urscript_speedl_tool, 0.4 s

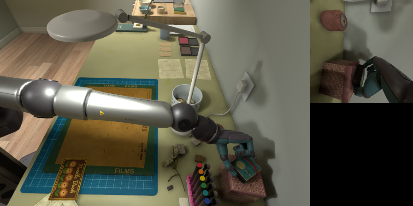R 261 474 204, 44 62 -66, 86 -7 50, 39, tips 14 11 124, 15 84 125, 6 45 63, -10 43 56, -22 42 51. Camera 1350, 1 73 69, 100 -2 0

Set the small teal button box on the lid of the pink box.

speedl(in_tool([0.018, -0.002, 0.015, 0.00, 0.00, 0.00]), a=5)
rq_move(193)
set_thumb([0.000, 0.000, 0.000])
set_index([0.000, 0.000, 0.000])
set_middle([0.000, 0.000, 0.000])
set_ring([0.000, 0.000, 0.000])
set_little([0.000, 0.000, 0.000])
